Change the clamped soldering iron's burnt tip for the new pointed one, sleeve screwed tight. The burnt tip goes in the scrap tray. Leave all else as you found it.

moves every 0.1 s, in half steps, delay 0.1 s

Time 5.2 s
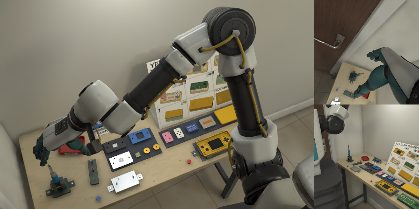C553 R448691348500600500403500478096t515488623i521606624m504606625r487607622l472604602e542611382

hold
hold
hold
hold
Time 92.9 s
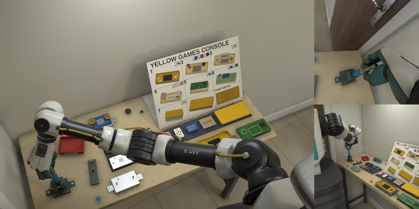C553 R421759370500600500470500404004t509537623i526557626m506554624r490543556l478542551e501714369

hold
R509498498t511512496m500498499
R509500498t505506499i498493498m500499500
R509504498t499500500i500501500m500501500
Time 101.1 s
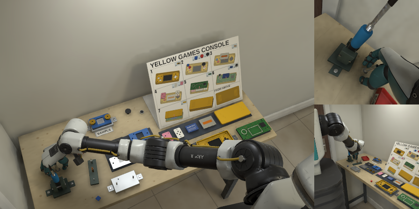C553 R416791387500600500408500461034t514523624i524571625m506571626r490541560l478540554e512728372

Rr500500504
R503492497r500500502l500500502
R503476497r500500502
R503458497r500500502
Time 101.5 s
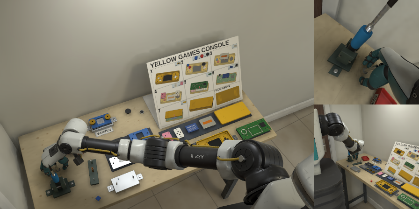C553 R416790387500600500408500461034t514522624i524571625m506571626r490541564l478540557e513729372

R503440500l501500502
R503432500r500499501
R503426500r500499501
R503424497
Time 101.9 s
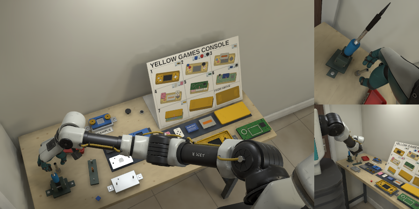C553 R416777387500600500408500461034t514522624i524571625m506571626r490540566l479540559e515728376

R502410496
R503396495
R505390488
R509394477500496500500
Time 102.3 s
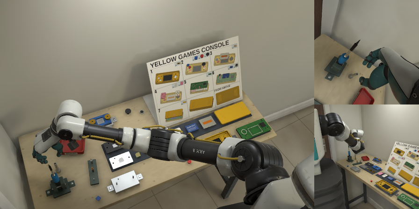C553 R417758386500600500408500461034t514522624i524571625m506571626r490540566l479540559e515725380

R514406457500484500500
R518418443500472500500
R520438436499468498500
R518454441499472498500
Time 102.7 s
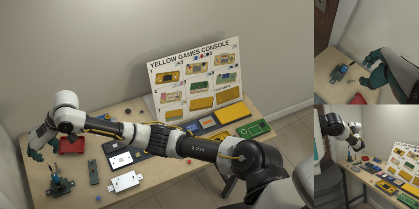C553 R420743376500600501415500448034t514522624i524571625m506571626r490540566l479540559e513723380

R514468454499480498500
R511478470500486500500
R507486484
hold
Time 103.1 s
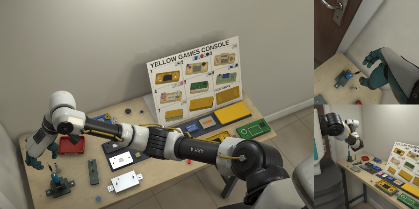C553 R421738369500600501421500439034t514522624i524571625m506571626r490540566l479540559e511723378

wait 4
Ri499502500m500500499
Rt500492501i498511502m499491495
Rt500480502i496523502m499478478
Rt500471500i495529499m500474459
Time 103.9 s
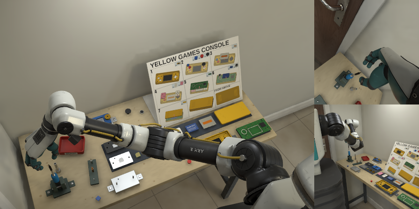C553 R421738369500600500421500439039t514518625i523578627m506565622r490540566l479540559e511722378

Rt501474497i494522496m500483461
Rm501496475
Ri497504498m501499491
Rm500500495
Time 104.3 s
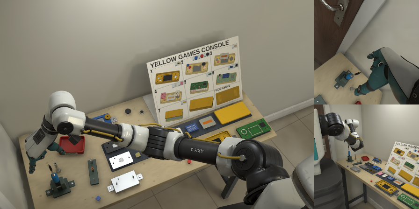C553 R421738369500600500421500439069t515489623i516601625m506543578r490540566l479540559e511722378

Rm500500497
R502502499t500514501i500493500m500501498
R503520497t500517501i500489500
R503536497t500515501i500489500
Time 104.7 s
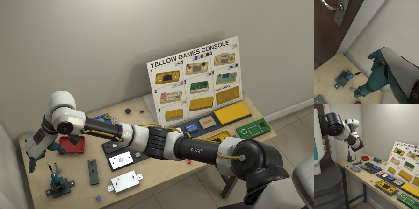C553 R421739369500600500421500439060t515496624i516597626m506543574r490540566l479540559e511723378

R504544499t500513500i500489499
R503542500t500514500i500488500
R502530499t500513500i500487500
R503516497t500511500i500487500
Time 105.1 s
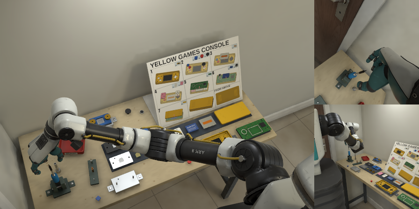C553 R421748370500600500421500439034t515514624i516581625m506544574r490540566l479540559e514726377

R503504497t500509500i500488500
Rt500508500i500489500
Rt500507500i500496500
Rt500503500i500496500
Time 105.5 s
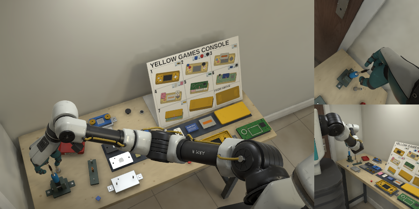C553 R422750369500600500421500439016t515525624i516567625m506544574r490540566l479540559e514727377

Ri499500500
Rt500502499i500496499m500500499r500500499
Rt500504500i500495500m500499500r501500500
Rm500500501r501500500
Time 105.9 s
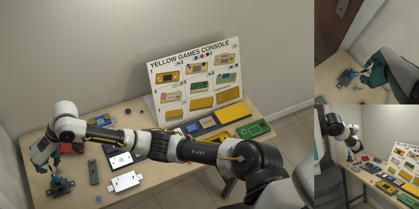C553 R422750369500600500421500439010t515529624i516563625m506543574r490540566l479540559e514727377

Rt500503500i500497500m500500501r500500501
Rt499504500i500495500r499500500
Ri500495500
Rt500504500i501495500
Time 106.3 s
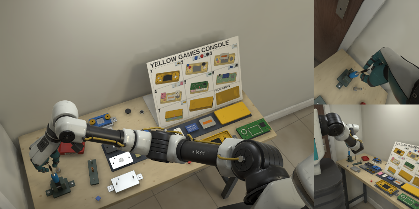C553 R422750369500600500421500439003t515533624i516558626m506543575r490540566l479540559e514727377

Rt500504500i500495500
Rt500504500i500499500
Rt500504500
hold
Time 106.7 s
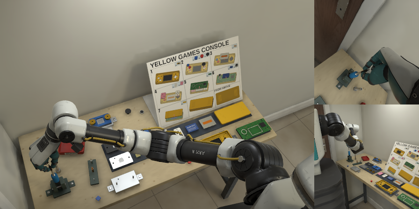C553 R421750369500600500421500439000t515537624i516557626m506543575r490540566l479540559e514727377

Rt500502499i501493498m500500498r500500499l500500499
Rm500500497r500500498l500500498
Rm500500497r500500497
Rt501503499m500500497l500500498
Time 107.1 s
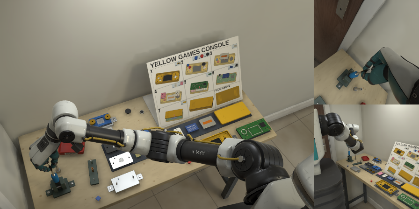C553 R421750369500600500421500439000t515537624i516555626m506543572r490540564l479540558e514727377

Ri501495499r500501498
R504492499
R504484499
R504474499
R502468499
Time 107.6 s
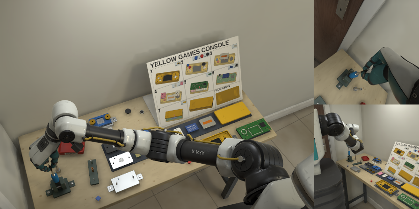C553 R422748369500600500421500439000t515537624i516556626m506543570r490541562l478540557e514726378

R502466499
R503464500
R505470506501498502500
R504496523505494506500
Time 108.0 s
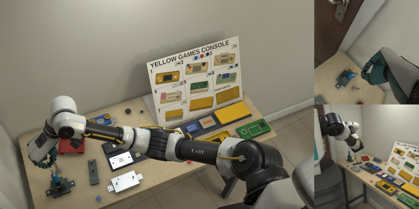C553 R422742370500600500421500439000t515537624i516555626m506543570r490541562l478540557e512724378

R506528542509490511500
R507554562513486515500
R509566573515484518500
R510572578518482519500
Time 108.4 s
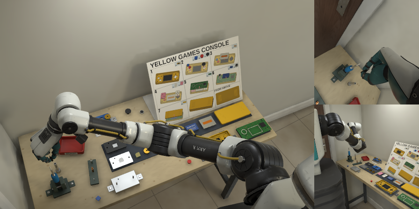C553 R422749380492599507426499433000t515537624i516555626m506543570r490541562l478540557e519725385

R512572576518482519500
R510570575517482520500
R509570576517484520500
R509570576518484519500
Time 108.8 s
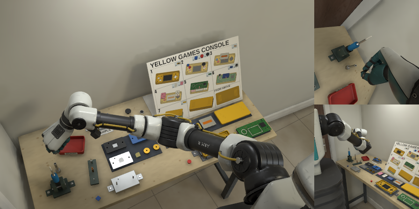C553 R423764396477596517435498424000t515537624i516555626m506543570r490541562l478540557e525725392

R509568570517484517500
R509558563514486514500
R507546552512488514500
R505530535509492511500
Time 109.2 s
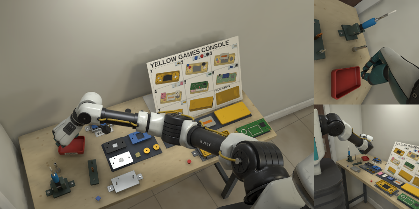C553 R423778410465591523444499417000t515537624i516555626m506543570r490541562l478540557e526724393

R507518520505494506500
R504504507
R503498500501500502500
R503496497
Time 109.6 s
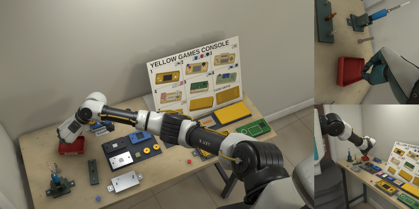C553 R423782415460588524447499415000t515537624i516555626m506543570r490541562l478540557e525724392

hold
hold
hold
R507506499
R513518500
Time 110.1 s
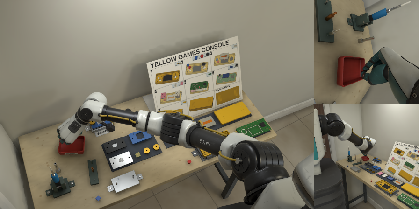C553 R423782415460588525446500416000t515537624i516555626m506543570r490541562l478540557e525724392

R516526500
R516524500
R512518498
R506510498
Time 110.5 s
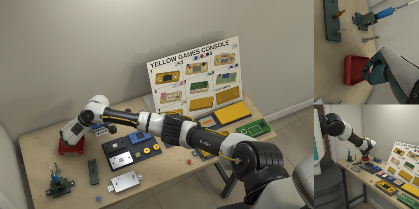C553 R426787415460588525446500416000t515537624i516555626m506543570r490541562l478540557e526725392

R503502497
hold
hold
R503496497t500502500i500497499l500500499
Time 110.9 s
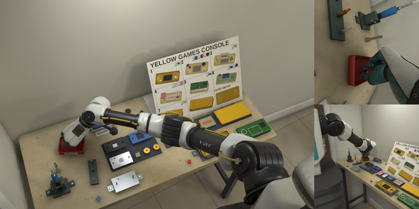C553 R426789415460588525446500416000t515537624i516555626m506543570r490541562l478540557e526725392

Rt500501500i500499500l500500499
Rt500499500i500501500l500500501
Rt500497500i500503500l500500501
Rt500495500i499505500
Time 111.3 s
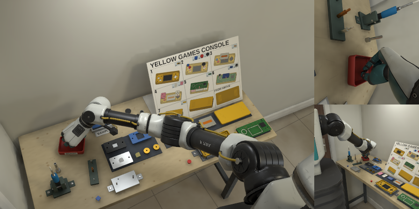C553 R426789415460588525446500416000t515536624i516556626m506543570r490541562l478540557e526725392

Rt500487500i499515499m500500502r500500502l501500501
Rt500491500i499512499
Rm500500502r500500502l500500502
Rm500500502r500500502
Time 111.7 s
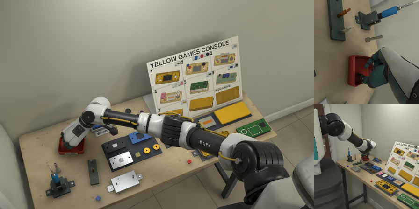C553 R426789415460588525446500416016t515525625i515568625m506543572r490541564l479540558e526725391

Rm500500502
R503492497r500499501l501499501
R503476497i500499500
R503458497
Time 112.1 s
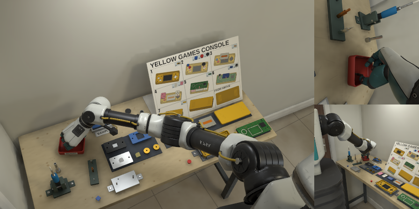C553 R426788415460588525446500416017t515524624i515570625m506543574r490540566l479539559e526725392

R504442499
R506436498499500498500
R517450486496500493500
R528468471490500485500
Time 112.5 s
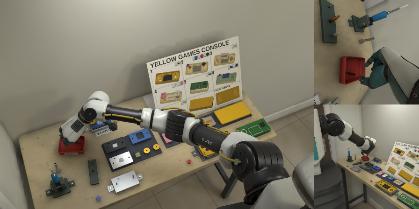C553 R426778415461589525446500416017t515524625i515569625m506543574r490540566l479539560e531723397

R542484460485500476500
R550490451481500471500
R554494447480500470500
R557494447480500470500
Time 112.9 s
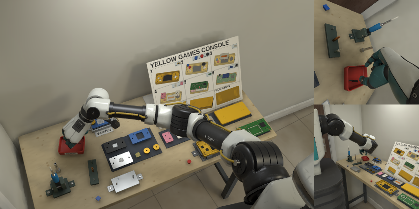C553 R435776407476596515446500416017t515524625i515569625m506543574r490540566l479539560e535722401

R554496450480498470500
R547494456483500473500
R534496466486500480500
R525496477491500486500
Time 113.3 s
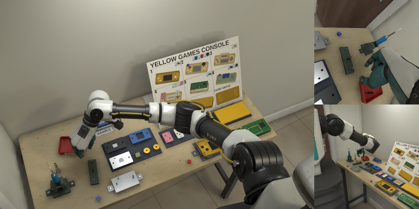C553 R446775397496600503446500416017t515524625i515569625m506543574r490540566l479539560e537721403

R513496487
R505496493497500497500
hold
hold
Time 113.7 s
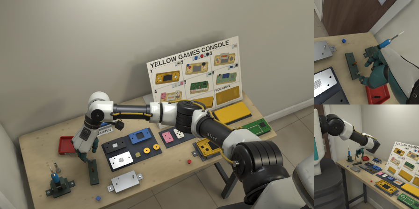C553 R448775395500600500446500416017t515524625i515569625m506543574r490540566l479539560e537721402

hold
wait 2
R502498499
hold
hold
